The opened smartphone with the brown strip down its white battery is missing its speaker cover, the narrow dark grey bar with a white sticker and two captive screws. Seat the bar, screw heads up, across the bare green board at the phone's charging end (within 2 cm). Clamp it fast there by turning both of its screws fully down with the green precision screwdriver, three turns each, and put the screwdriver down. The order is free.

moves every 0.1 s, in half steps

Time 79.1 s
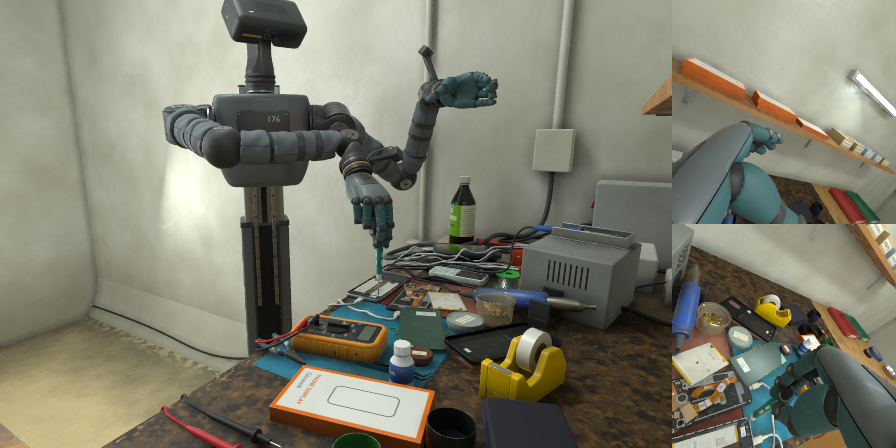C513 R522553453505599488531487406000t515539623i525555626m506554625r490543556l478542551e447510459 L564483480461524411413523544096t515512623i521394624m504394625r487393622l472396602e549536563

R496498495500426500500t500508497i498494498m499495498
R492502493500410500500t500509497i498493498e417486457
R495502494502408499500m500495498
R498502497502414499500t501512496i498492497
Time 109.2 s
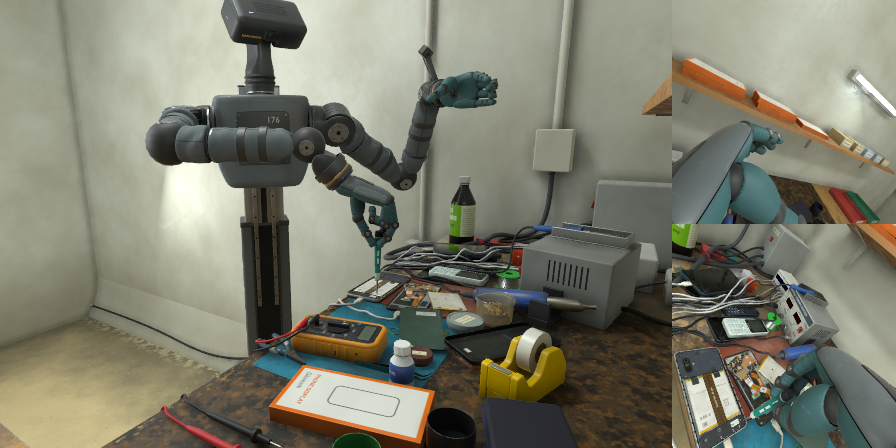C513 R520553452512599503598488513000t514539624i525555626m505553625r490543556l478542551e426508450 L564483480461524411413523544096t515512623i521394624m504394625r487393622l472396602e549536563

R502502496500434497500e547516515
R502504496500440497500e552496516
R501504494499450498500e549482515
R502504493497456500500
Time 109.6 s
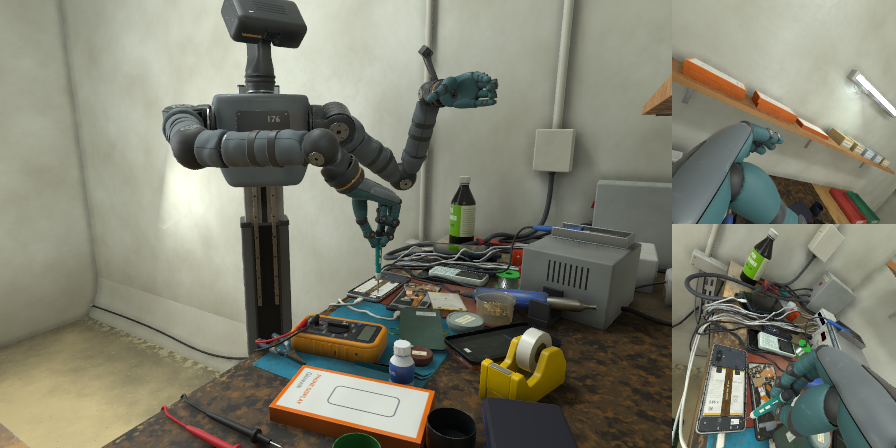C513 R521553452511599508583487554000t514539624i525555626m505553625r490543556l478542551e437509454 L564483480461524411413523544096t515512623i521394624m504394625r487393622l472396602e549536563

R504504492498458501500t501512495
R504504492500464500500t500509497i498494498m501496498
R502504493500480500500
Rt502509497m500496498
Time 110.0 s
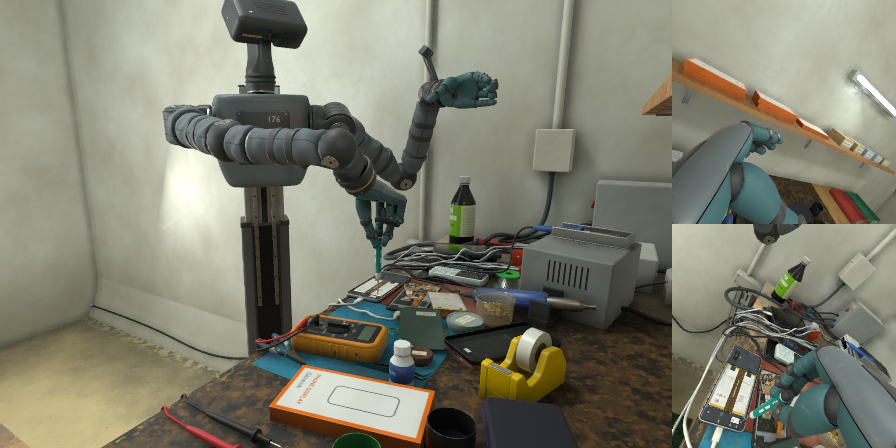C513 R521553452508599510567487573001t514539624i525555626m506553625r490543556l478542551e450507461 L564483480461524411413523544096t515512623i521394624m504394625r487393622l472396602e549536563

hold
hold
hold
hold
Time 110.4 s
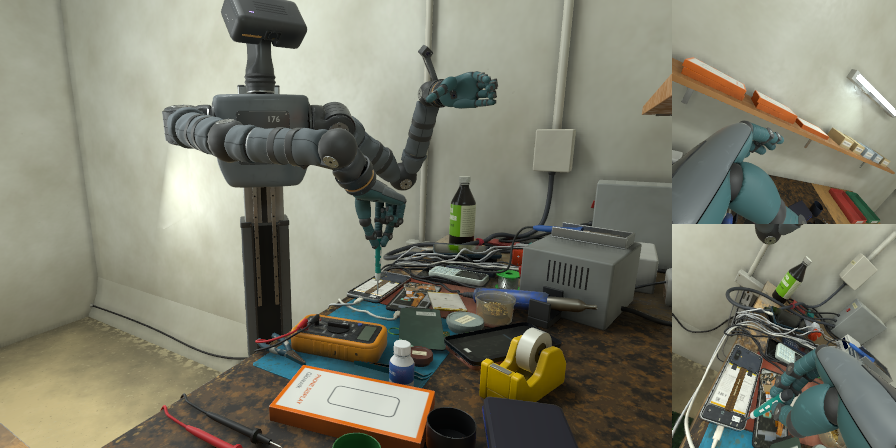C513 R521553452508599510567487573001t515539624i525556626m506553625r490543556l478542551e450507461 L564483480461524411413523544096t515512623i521394624m504394625r487393622l472396602e549536563

R504504492
R506504491
R504502492
hold
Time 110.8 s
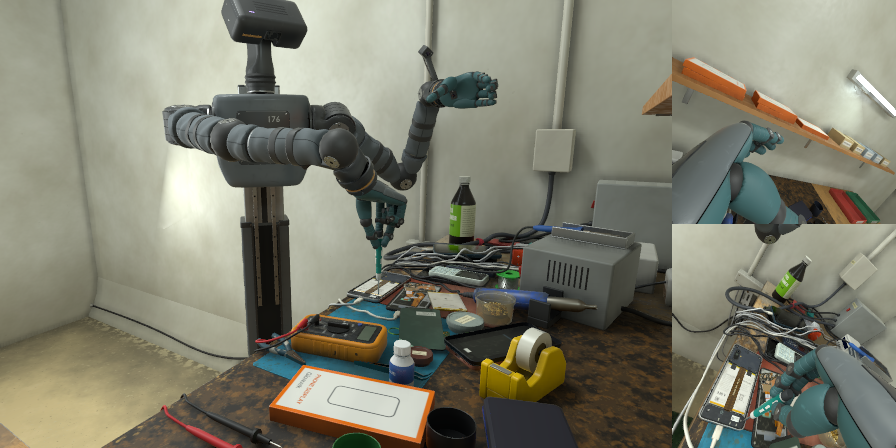C513 R521553452508599510567487573001t515539624i525556626m506553625r490543556l478542551e451507461 L564483480461524411413523544096t515512623i521394624m504394625r487393622l472396602e549536563

hold
R502506493
R504510495
R504512495
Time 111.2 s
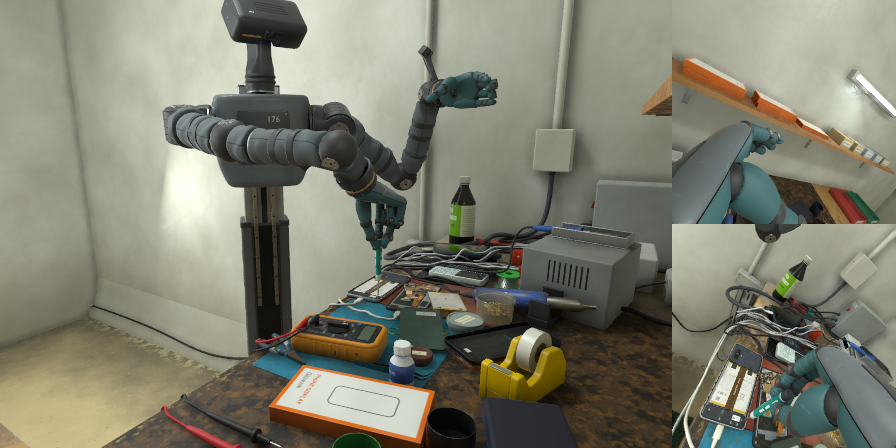C513 R521554452508599510567487573001t515539624i525556626m506553625r490543556l478542551e451507461 L564483480461524411413523544096t515512623i521394624m504394625r487393622l472396602e549536563

R504512495
R502510493
Rt500510496i498492497
Rt500512496i497491497m500495498
Rt500513495i497490496m500494497
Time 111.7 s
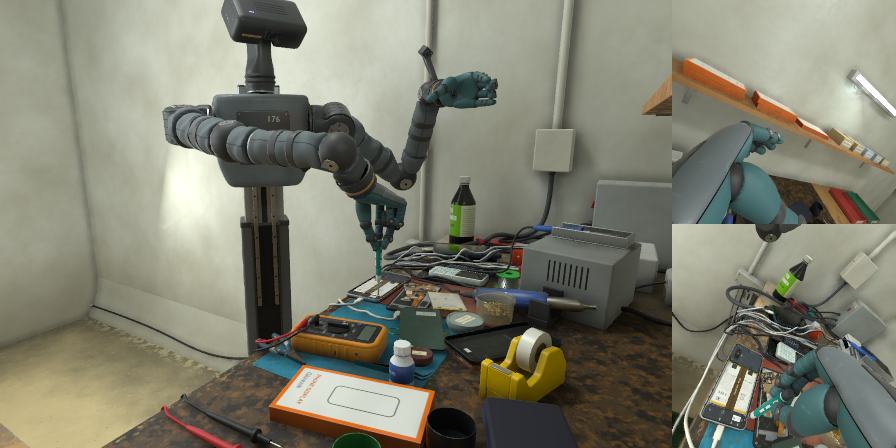C513 R521555452508599510567487573000t514539623i524555626m506553625r490543556l478542551e451507461 L564483480461524411413523544096t515512623i521394624m504394625r487393622l472396602e549536563

hold
R502504493
R502500493
R502496493
R502494493t500509497i498493497m500496498
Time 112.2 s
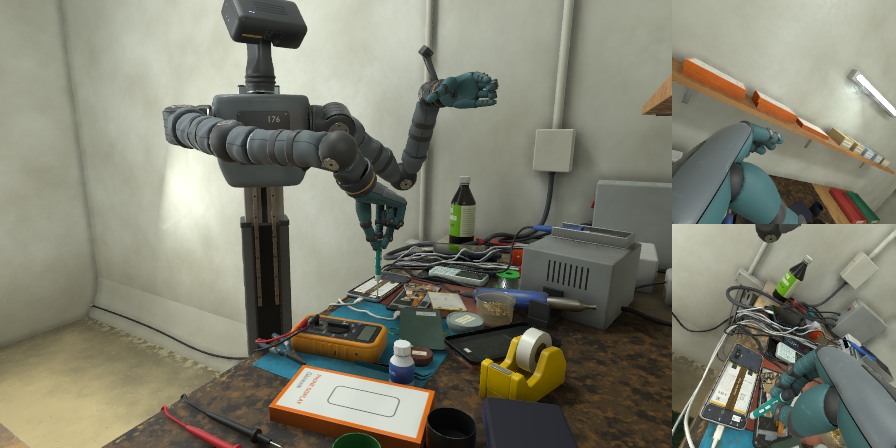C513 R521554452508599510567487573000t514539623i524555626m506553625r490543556l478542551e450507461 L564483480461524411413523544096t515512623i521394624m504394625r487393622l472396602e549536563

hold
hold
Ri498493498
hold
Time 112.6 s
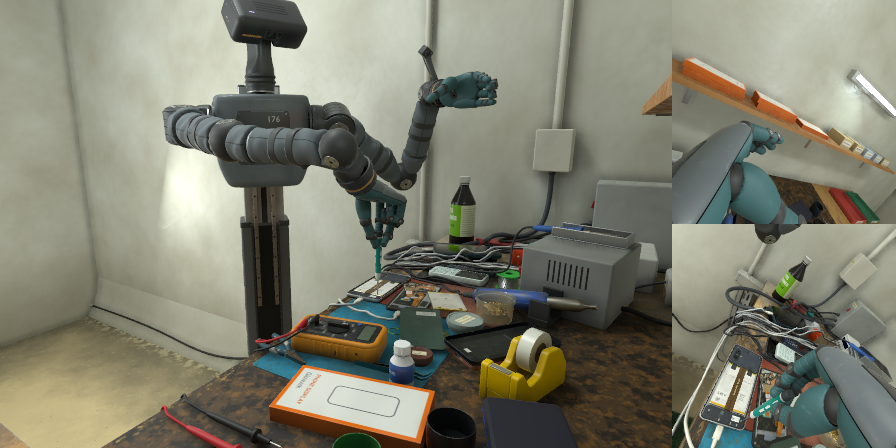C513 R521553452508599510567487573001t514539624i525555626m506553625r490543556l478542551e450507461 L564483480461524411413523544096t515512623i521394624m504394625r487393622l472396602e549536563

hold
R502506493
R502510493
R502512493
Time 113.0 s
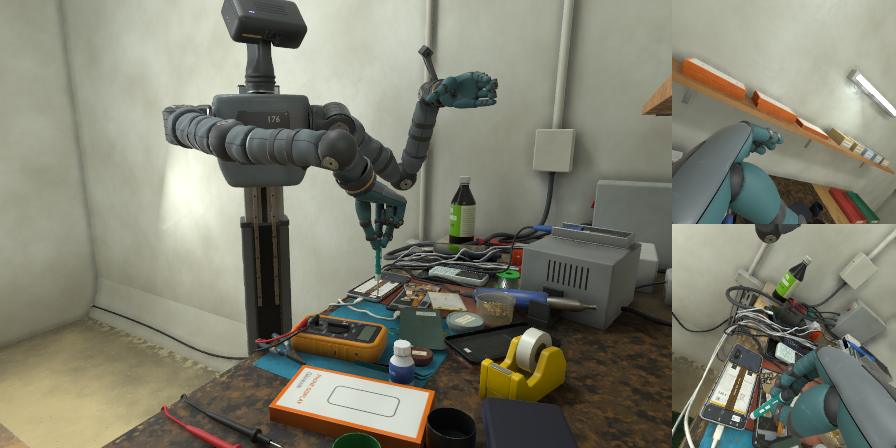C513 R521554452508599510567487573001t514539624i525555626m506553625r490543556l478542551e450507461 L564483480461524411413523544096t515512623i521394624m504394625r487393622l472396602e549536563

R504512495
R504510495
Ri498492497
Rt500511496m500495498
Rt500513496i497491497
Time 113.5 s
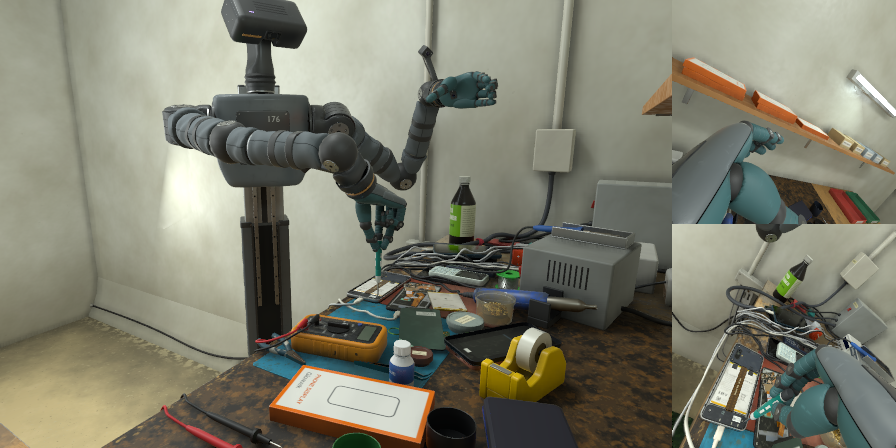C513 R521555452508599510567487573000t514539624i525555626m506553625r490543556l478542551e450508461 L564483480461524411413523544096t515512623i521394624m504394625r487393622l472396602e549536563

R503506490t500514495i497491496m500494497
R503502490t500513495
R502498493
R502494493t500511496i498491497m500495498
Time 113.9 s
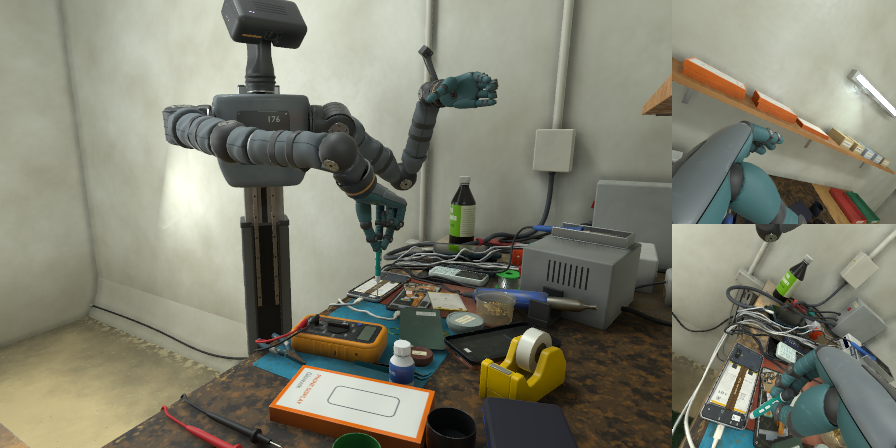C513 R521555452508599510567487573000t514539624i524555626m506553625r490543556l478542551e451508461 L564483480461524411413523544096t515512623i521394624m504394625r487393622l472396602e549536563

R502494493t499508497i498493497m500496498
hold
Rt502509497i498493498
hold
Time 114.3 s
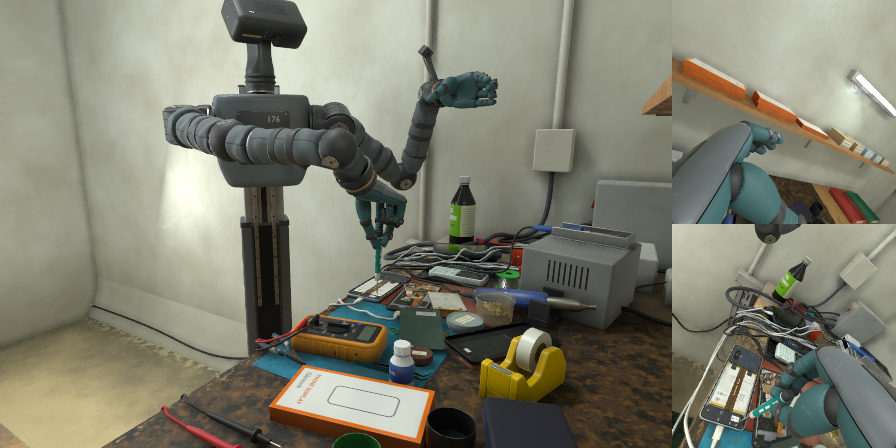C513 R521553452508599510567487573001t514538624i524555626m506553625r490543556l478542551e450507461 L564483480461524411413523544096t515512623i521394624m504394625r487393622l472396602e549536563

hold
hold
Re491490494
hold
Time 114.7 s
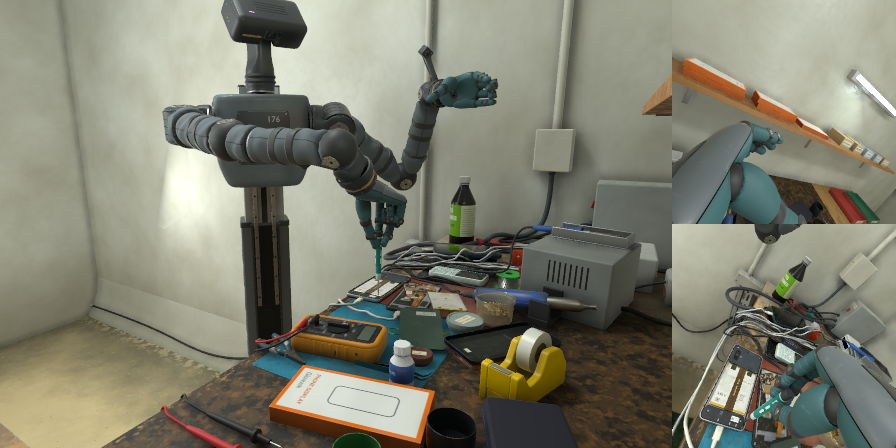C513 R521553452508599510567487573001t515538624i525555626m506553625r490543556l478542551e450506461 L564483480461524411413523544096t515512623i521394624m504394625r487393622l472396602e549536563

hold
R502506493
R502510493
R504512492
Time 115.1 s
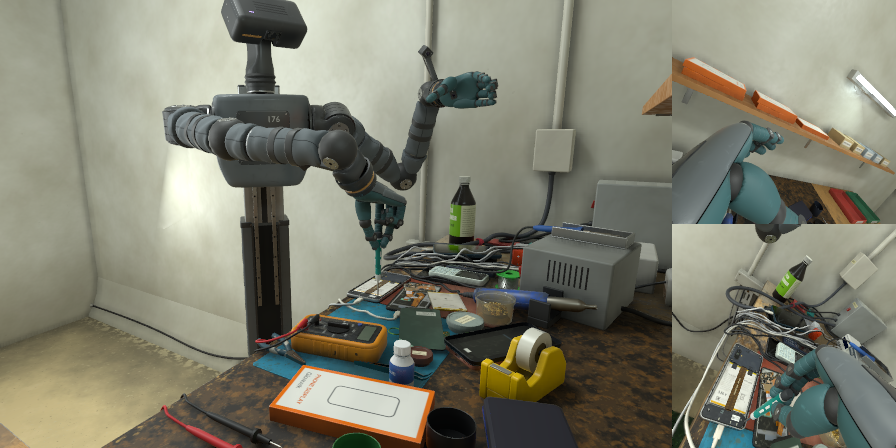C513 R521554452508599510567487573001t515538624i525555626m506553625r490543556l478542551e450506461 L564483480461524411413523544096t515512623i521394624m504394625r487393622l472396602e549536563

R504512492
hold
Rt500510497i497492497
Rt500512496i497491496m500495498
Rt500514495i497490496
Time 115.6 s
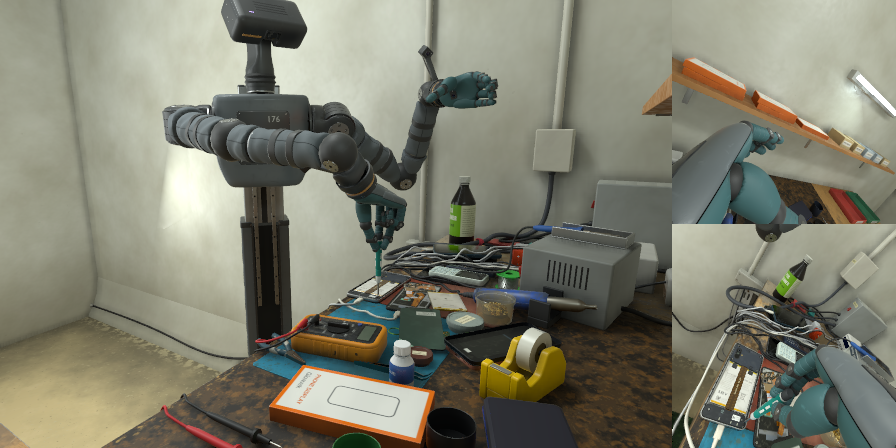C513 R521555452508599510567487573001t515539624i524555626m506553625r490543556l478542551e451507461 L564483480461524411413523544096t515512623i521394624m504394625r487393622l472396602e549536563

R502506493500504500500e479494486
R501506494500518500500m500494497e448494464
R498506497500532500500
R496506498500538500500
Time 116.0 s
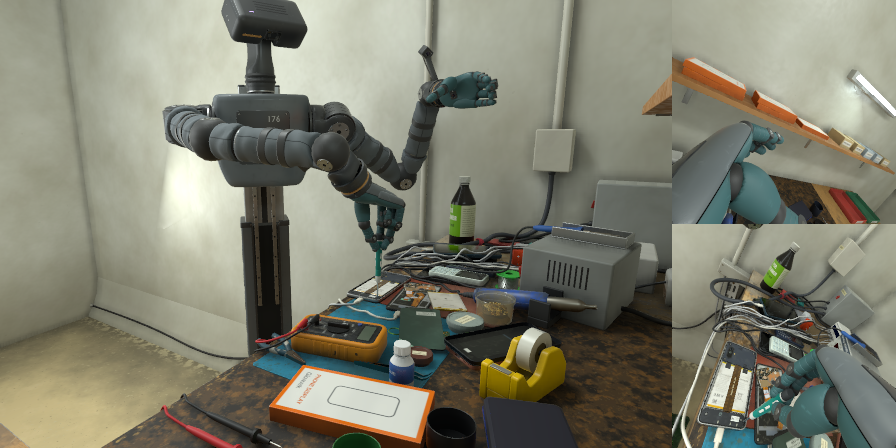C513 R521555452510599508578487561001t515539624i524555626m506553625r490543556l478542551e443506456 L564483480461524411413523544096t515512623i521394624m504394625r487393622l472396602e549536563

R496508498500548500500
R496508498500558500500
R496506498502560499500e445468477
R497506500502558499500
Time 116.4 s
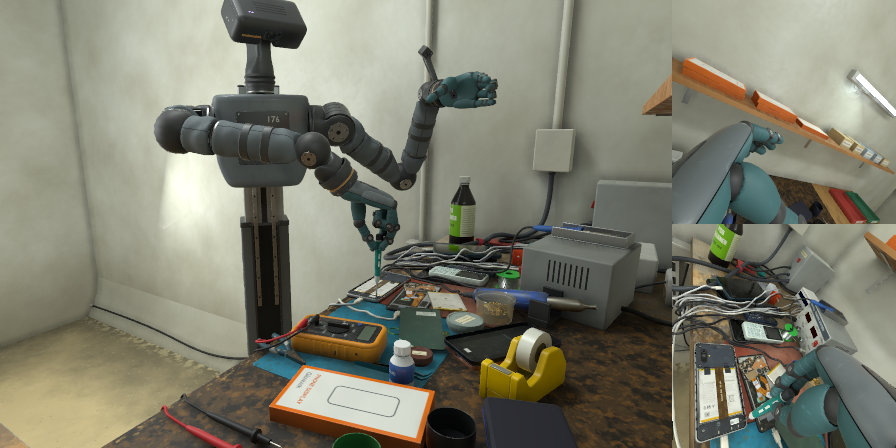C513 R521555452512599503596487524000t514539624i524555626m506553625r490543556l478542551e429502450 L564483480461524411413523544096t515512623i521394624m504394625r487393622l472396602e549536563

R497506500502552499500
R497506500502544499500
R497506500502538499500
R497508500500536500500e513440513
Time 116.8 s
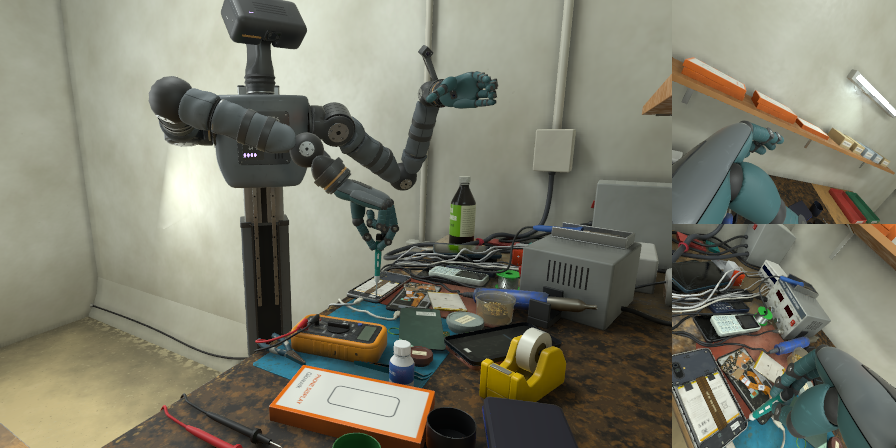C513 R520555452514599499599486493000t514539624i524555626m506553625r490543556l478542551e428489450 L564483480461524411413523544096t515512623i521394624m504394625r487393622l472396602e549536563

R496508501501538502500e506478505
R497508500503540500500e500514497
R498508497502544499500t502514495i498491496
R498508497500552500500
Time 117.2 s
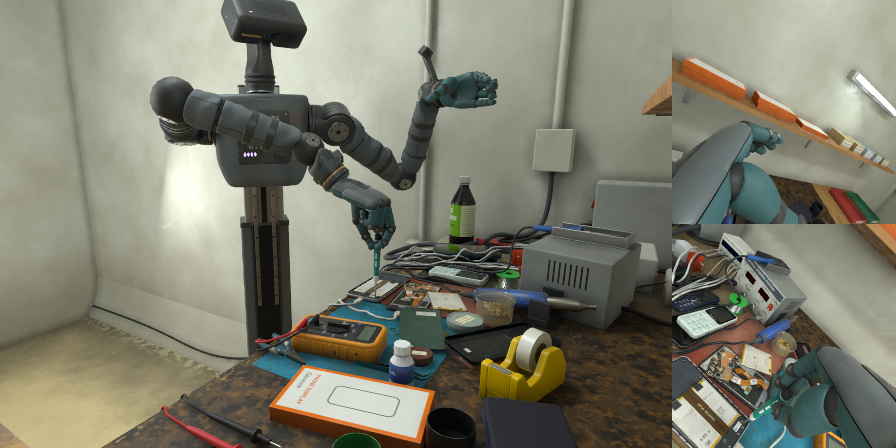C513 R520555453513599495592486463000t515539624i525555626m507553625r490543556l478542551e429489451 L564483480461524411413523544096t515512623i521394624m504394625r487393622l472396602e549536563

R500506500500560500500e521546501
R501506502500564500500e531570504
R500506500500564500500e541570514
R500506500499562498500e551568524
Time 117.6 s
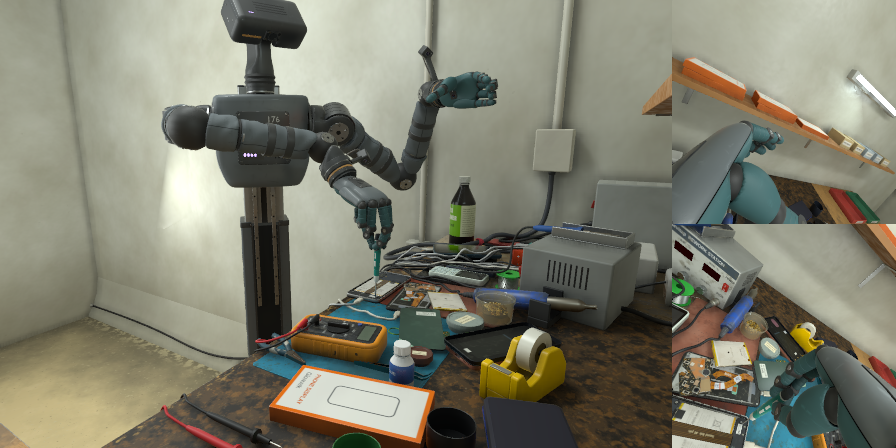C513 R520555453509599490565486426000t515539624i525555625m507553625r490543556l478542551e434501452 L564483480461524411413523544096t515512623i521394624m504394625r487393622l472396602e549536563

R501506502499562498500e555570533
R501506502502564499500e563560543
R498506501502554499500
R497506500500530500500
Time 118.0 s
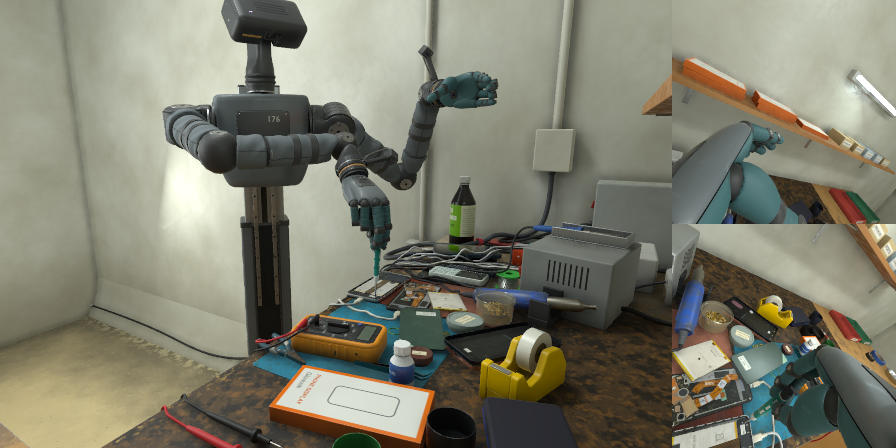C513 R520555454506599487530486406000t515539624i525555625m507554625r490543556l478542551e445512459 L564483480461524411413523544096t515512623i521394624m504394625r487393622l472396602e549536563

hold
hold
hold
hold
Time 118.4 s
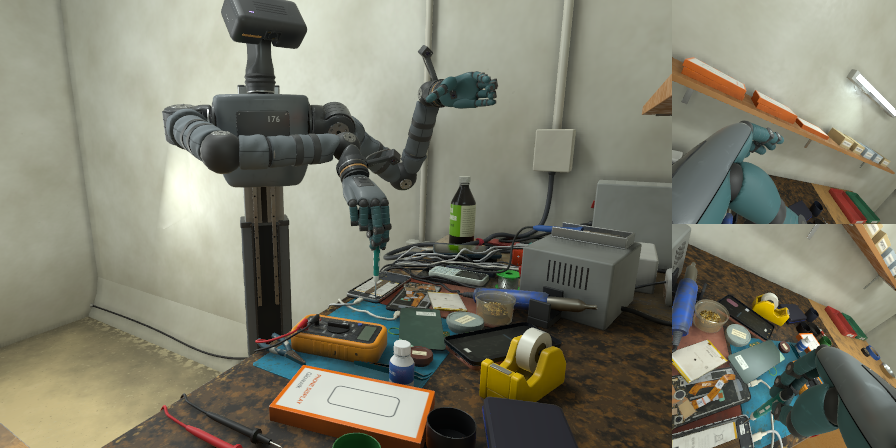C513 R520555454505599486529486405000t515539624i525555625m507554625r490543556l478542551e446512459 L564483480461524411413523544096t515512623i521394624m504394625r487393622l472396602e549536563

R502506499e507474500
Re510450497
Re513446500
Re508446501
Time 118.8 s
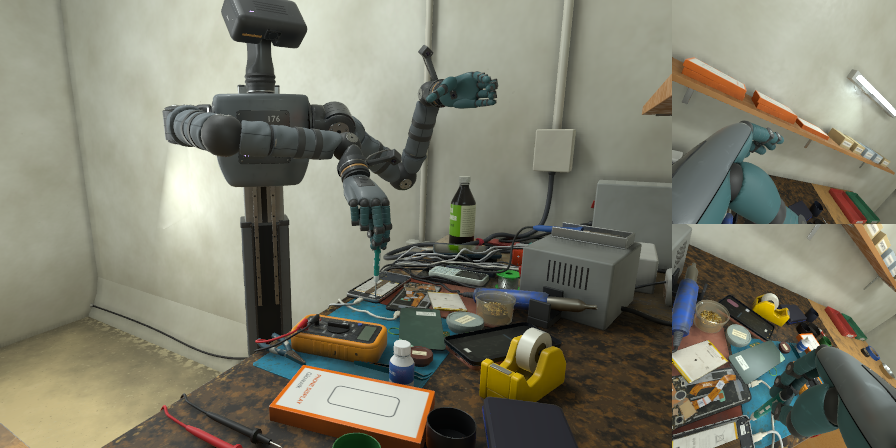C513 R520555454505599486529485405000t515539624i525555625m507553625r490543556l478542551e447504459 L564483480461524411413523544096t515512623i521394624m504394625r487393622l472396602e549536563

Re512446506 Le495506504
R499500498t501512496i497492497e510456507
R499492498t502513495i497491497m499493497
R499490496502476499500t501511496i497492497m499494497
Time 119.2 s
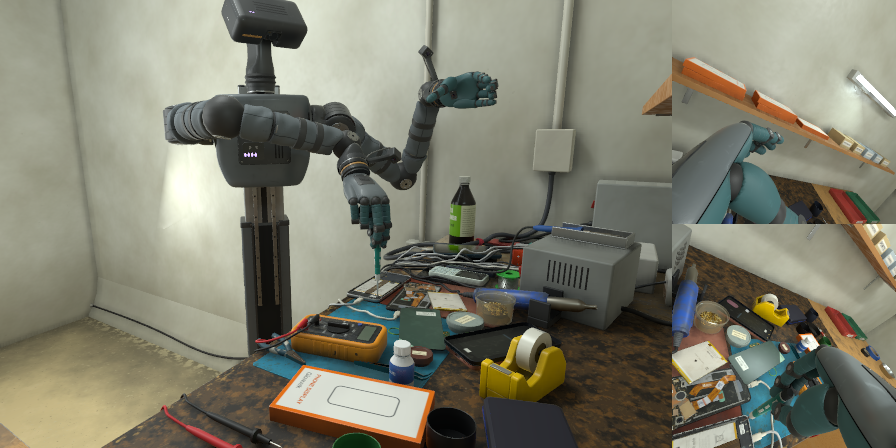C513 R520554454505599487531486406000t515539624i525555626m506553625r490543556l478542551e448496459 L564483480461524411413523544096t515512623i521394624m504394625r487393622l472396602e549536564

R497494490503438500500t501509497i497493498m499496498
R496498488503414500500t501510497m500496498e421482459
R496500491500406500500i498492497e422482467
R498502494499414498500t501511496i498491497m500495498e437490477
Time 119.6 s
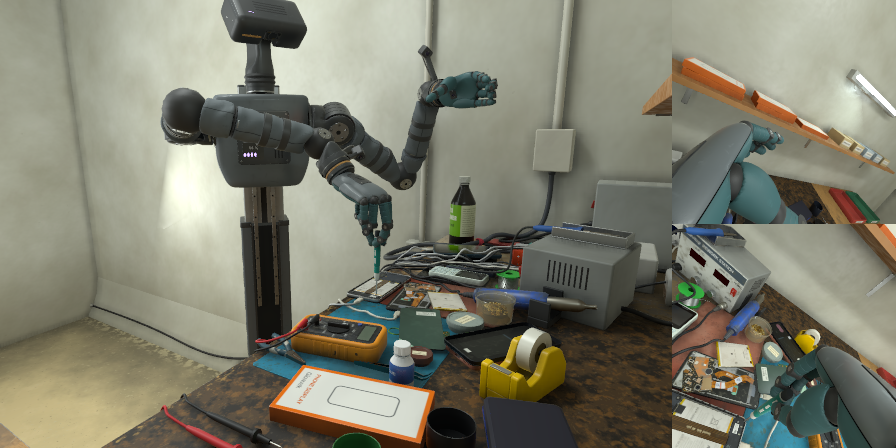C513 R520553452511599493580487442001t515539624i525556626m506553625r490543556l478542551e433493451 L563483480461524411413523544096t515512623i521394624m504394625r487393622l472396602e549535564

R499502496502428499500t501513495i497490496m500494497
R499504496503436500500t501514495e476476495
R500502493500442500500e494466502
R501500492499450498500
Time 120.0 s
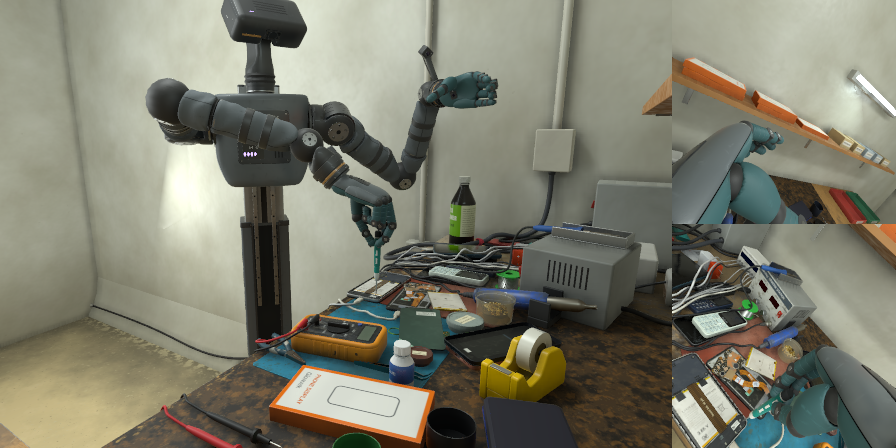C513 R520553452513599499598487484001t515539624i524556626m506553625r490543556l478542551e427489450 L564483480461524411413523544096t515512623i521394624m504394625r487393622l472396602e549536564

R502500493499456498500
R502502493500458500500
R500502493500454500500t500509497i498492497m500496498
R501502494500446500500t500510497i498491497
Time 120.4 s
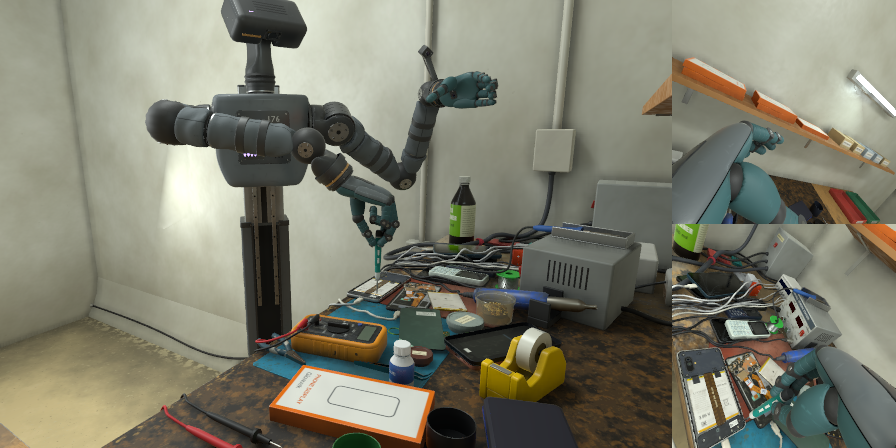C513 R520553452513599503598487517001t515539624i524556626m506553625r490543556l478542551e426498449 L564483480461524411413523544096t515512623i521394624m504394625r487393622l472396602e549536564

R502504493500438500500t500512496m499495498
R504504495500440500500t501514495i497490496m499494497
R502504496499450498500
R501504494499458498500
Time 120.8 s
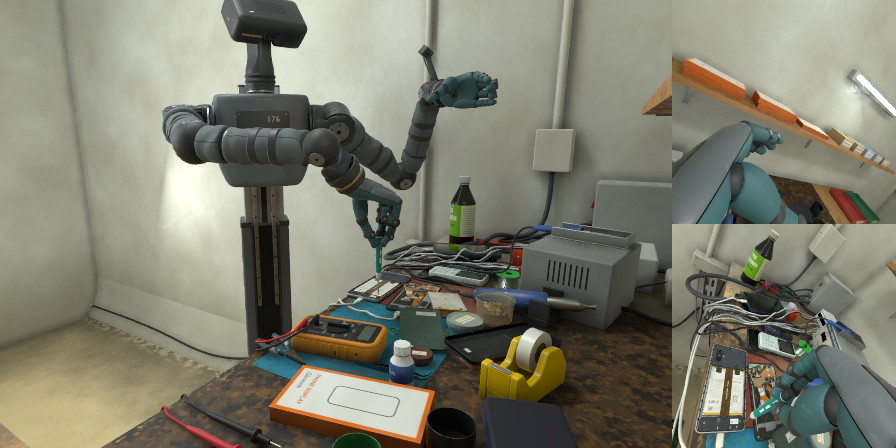C513 R521553452511599508583486554000t515539624i524556626m505553625r490543556l478542551e436507453 L564483480461524411413523544096t515512623i521394624m504394625r487393622l472396602e549536564

R502504493500460500500t501512496i498491497m500495498
R504504492500462500500t500509497i499492497m500497498
R504504492500470500500
R501504492
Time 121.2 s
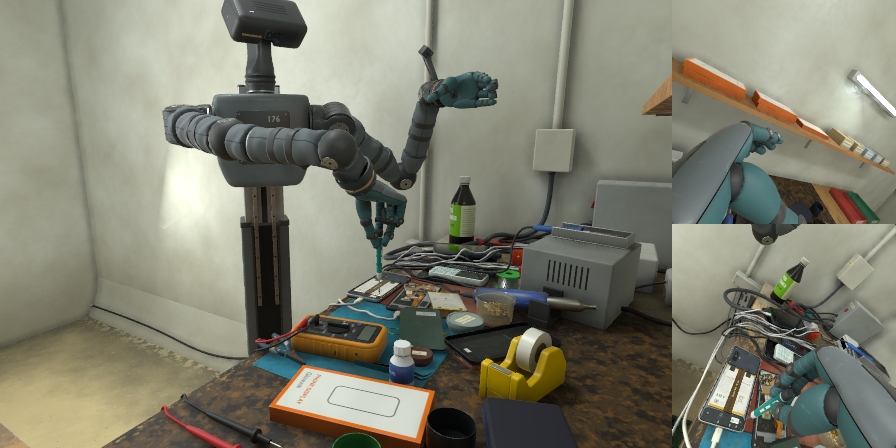C513 R521553452509599511567486573000t514539624i525555626m505554625r490543556l478542551e450506461 L564483480461524411413523544096t515512623i521394624m504394625r487393622l472396602e549536564

Rt502509497i497493498m500495498
hold
hold
hold
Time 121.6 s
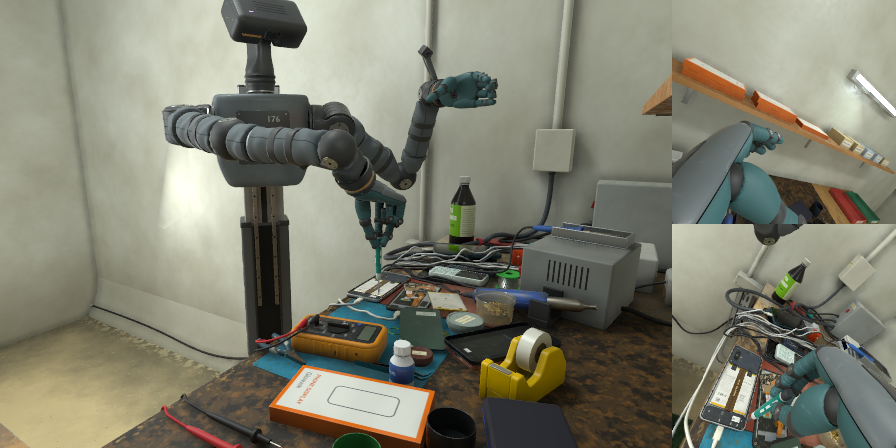C513 R521553452508599511567486573001t515539624i524556626m505553625r490543556l478542551e451506461 L564483480461524411413523544096t515512623i521394624m504394625r487393622l472396602e549536564

R502506496
R500508497
R499512496500500500500e484498489
R502514493
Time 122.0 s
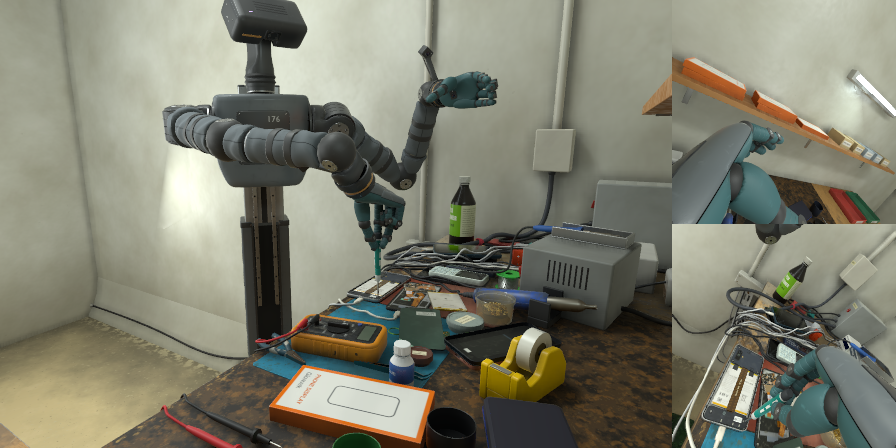C513 R520555452508599511567486573001t515539624i524556626m505553625r490543556l478542551e449507460 L564483480461524411413523544096t515512623i521394624m504394625r487393622l472396602e549536564

R502510493
Rt500511496i498491496
Rt500512495
Rt501514495i498490496m500495497
hold
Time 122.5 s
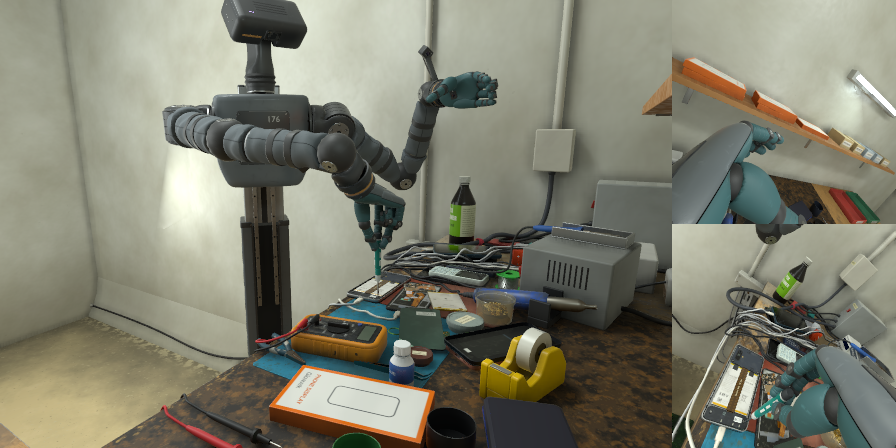C513 R521555452509599511567486573000t515539624i525556626m505553625r490543556l478542551e449507460 L564483480461524411413523544096t515512623i521394624m504394625r487393622l472396602e549536564

R501504492
R502498493t500513495
R502496493
R502494493t500508497i498493498m500496499
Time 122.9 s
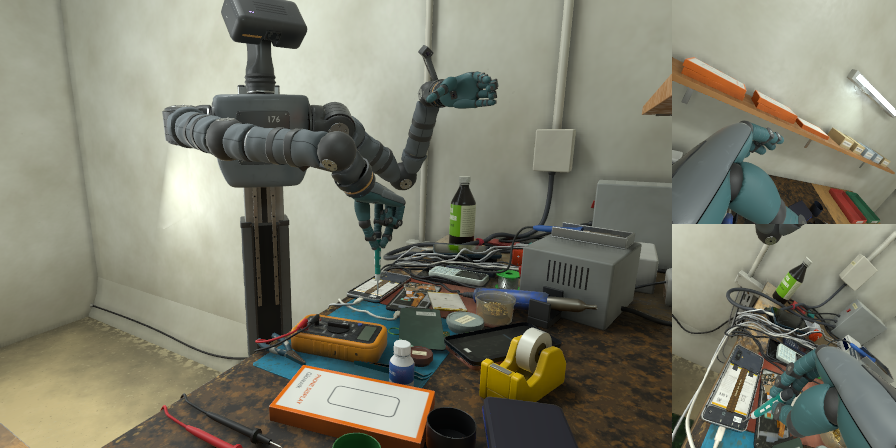C513 R520554452508599511567486573000t515539624i525555626m506553624r490543556l478542551e449506460 L564483480461524411413523544096t515512623i521394624m504394625r487393622l472396602e549536564

hold
hold
hold
R504506495
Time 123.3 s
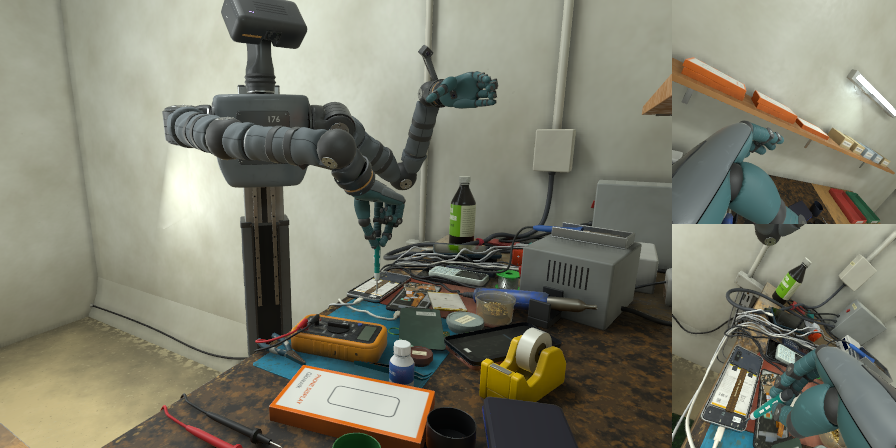C513 R520553452508599511567486573001t514538624i525555626m506553625r490543556l478542551e449506460 L564483480461524411413523544096t515512623i521394624m504394625r487393622l472396602e549536564

R505510496
R505512496
R504514495
hold
